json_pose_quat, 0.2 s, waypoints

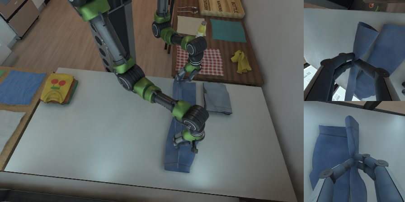R 620 -273 110, -18 -38 -91, -76 -54 37, 0, tips 0 -6 142, 12 8 145, -12 9 145. L 405 36 117, -23 -42 -88, 72 53 -44, 0, tips 0 6 142, 12 -7 144, -12 -8 145. Base. Camera 609 -499 838, -29 38 -88, 76 65 3
{"right": {"position": [0.620, -0.273, 0.110], "rotation": [0.214, 0.877, -0.431, 0.002], "gripper": 0.000, "thumb": [0.000, -0.006, 0.142], "index": [0.012, 0.008, 0.145], "middle": [-0.012, 0.009, 0.145]}, "left": {"position": [0.405, 0.036, 0.117], "rotation": [0.014, -0.419, -0.874, 0.248], "gripper": 0.000, "thumb": [0.000, 0.006, 0.142], "index": [0.012, -0.007, 0.144], "middle": [-0.012, -0.008, 0.145]}, "base": [0.000, 0.000, 0.000]}

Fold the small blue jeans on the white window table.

{"right": {"position": [0.622, -0.272, 0.108], "rotation": [0.219, 0.876, -0.430, 0.001], "thumb": [0.000, 0.003, 0.138], "index": [0.012, -0.001, 0.141], "middle": [-0.012, 0.000, 0.141]}, "left": {"position": [0.406, 0.038, 0.107], "rotation": [0.020, -0.416, -0.870, 0.264], "thumb": [0.000, -0.002, 0.139], "index": [0.012, 0.000, 0.141], "middle": [-0.012, 0.000, 0.141]}}
